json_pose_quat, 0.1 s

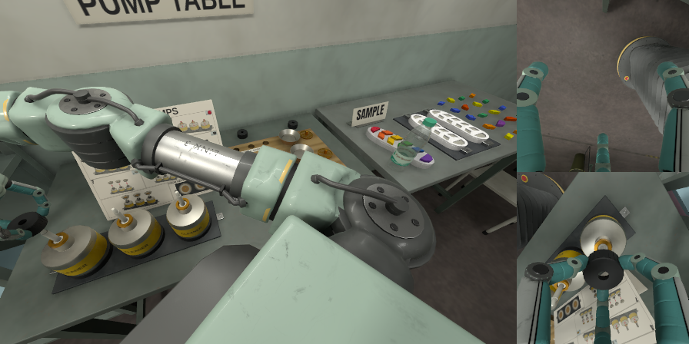R 574 115 197, 0 0 -100, 97 -24 0, 43, tips 0 -29 146, 25 16 145, -26 15 146. L 301 384 188, 0 0 -100, 33 -95 0, 142, tips 0 82 147, 71 -41 147, -71 -41 147. Base. Head -50 48. Camera 76 -57 567, 43 -52 -74, -77 -64 0
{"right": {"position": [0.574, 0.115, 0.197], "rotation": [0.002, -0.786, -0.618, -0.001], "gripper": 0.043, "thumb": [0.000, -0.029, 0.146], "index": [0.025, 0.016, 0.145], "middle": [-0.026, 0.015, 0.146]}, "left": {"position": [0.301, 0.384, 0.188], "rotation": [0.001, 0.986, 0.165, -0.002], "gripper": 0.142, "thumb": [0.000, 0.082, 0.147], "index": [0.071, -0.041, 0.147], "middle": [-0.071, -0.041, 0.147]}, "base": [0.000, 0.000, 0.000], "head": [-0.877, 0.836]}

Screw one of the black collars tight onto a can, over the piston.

{"right": {"position": [0.574, 0.115, 0.190], "rotation": [0.001, -0.786, -0.618, 0.000], "gripper": 0.028, "thumb": [0.000, 0.004, 0.128], "index": [-0.013, -0.007, 0.118], "middle": [0.014, -0.010, 0.117]}}
